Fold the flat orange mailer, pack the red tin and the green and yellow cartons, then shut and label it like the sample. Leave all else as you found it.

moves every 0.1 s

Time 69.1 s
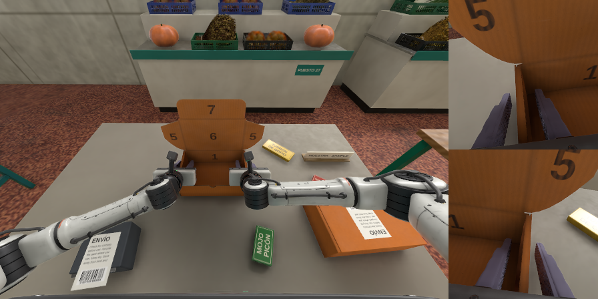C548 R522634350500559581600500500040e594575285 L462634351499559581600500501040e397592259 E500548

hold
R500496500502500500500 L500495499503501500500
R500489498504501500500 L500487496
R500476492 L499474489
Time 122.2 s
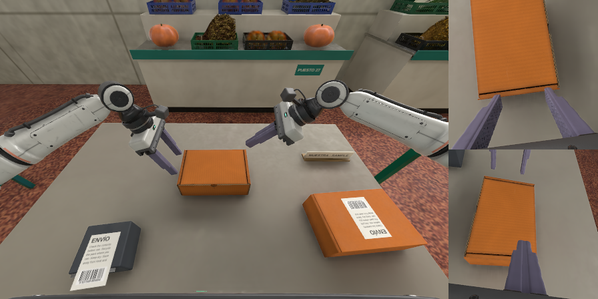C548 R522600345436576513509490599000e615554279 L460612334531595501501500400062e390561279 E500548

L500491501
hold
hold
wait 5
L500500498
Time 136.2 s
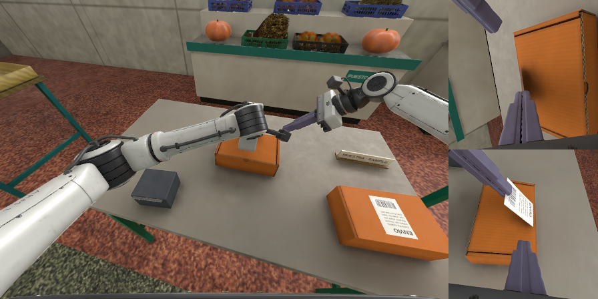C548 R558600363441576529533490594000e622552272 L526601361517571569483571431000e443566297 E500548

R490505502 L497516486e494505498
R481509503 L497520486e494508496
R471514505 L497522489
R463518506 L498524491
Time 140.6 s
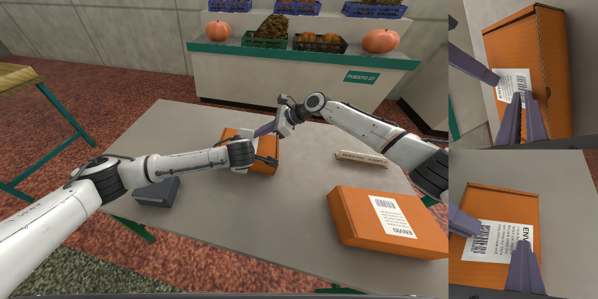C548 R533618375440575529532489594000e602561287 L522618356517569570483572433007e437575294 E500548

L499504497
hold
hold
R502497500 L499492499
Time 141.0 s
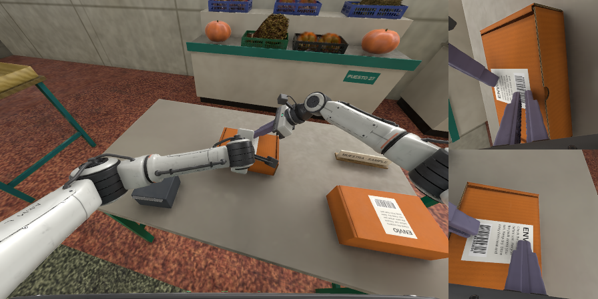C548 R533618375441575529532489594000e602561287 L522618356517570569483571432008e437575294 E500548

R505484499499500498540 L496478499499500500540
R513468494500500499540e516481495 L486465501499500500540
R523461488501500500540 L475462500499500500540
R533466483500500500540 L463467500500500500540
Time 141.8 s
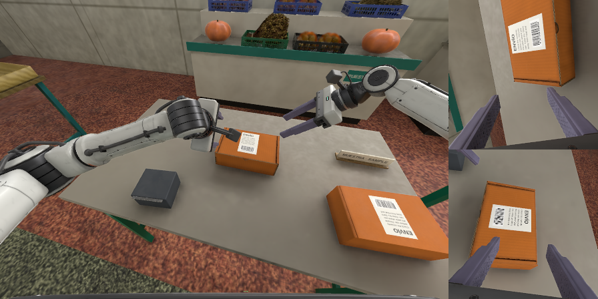C548 R558595362442576530533488594080e621551273 L494593356517571569483571432080e413565292 E500548

R523489488 L474489501
R512495494 L487495501
hold
hold
hold
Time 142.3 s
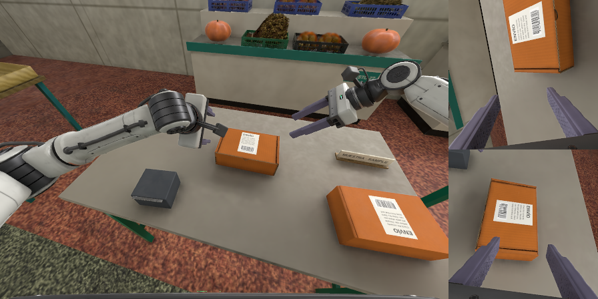C548 R563593360442576529532488594080e625549269 L489591356517571569482571431080e408563290 E500548

hold
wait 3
L499500500
hold
L500500500
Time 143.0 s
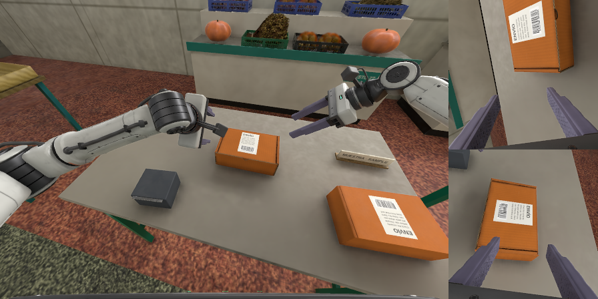C548 R563593360442576529532489594080e625549269 L489591356517571569482571431080e407563290 E500548

hold
hold
hold
hold
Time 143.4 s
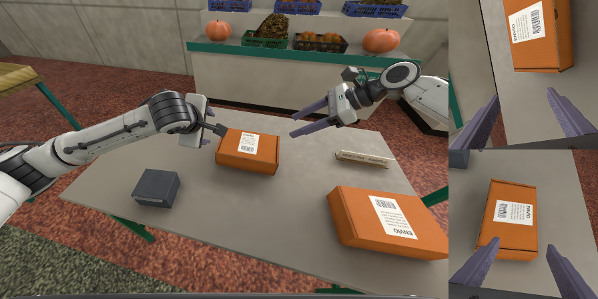C548 R563593360442576529532489594080e625549269 L489591356517571569482571431080e408563290 E500548

hold
hold
hold
hold
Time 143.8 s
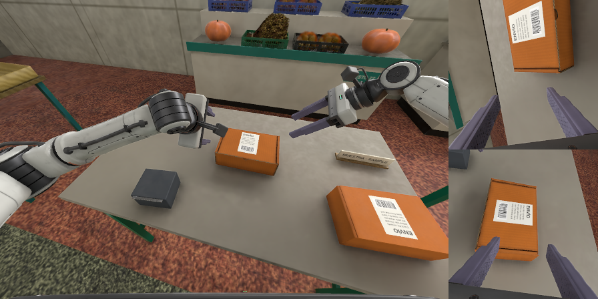C548 R563593360442576529532489594080e625549269 L489591356517571569482571431080e408563290 E500548

done
